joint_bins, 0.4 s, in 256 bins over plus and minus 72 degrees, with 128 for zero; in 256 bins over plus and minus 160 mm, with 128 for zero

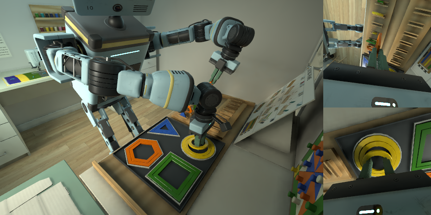R joints 118 4 -106 54 -81 76 48, 625 -44 833, 2 -1 -100, 1 -100 1, 28. L joints 133 29 -101 73 118 -105 134, 539 202 1000, -35 -1 -94, 94 0 -35, 5. Torso joints 386. Base. Camera 790 -460 1253, -56 65 -51, 76 65 -1

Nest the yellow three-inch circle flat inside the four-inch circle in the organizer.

127 128 128 127 128 127 128 85 128 128 128 128 128 128 128 0 128 128 128 128
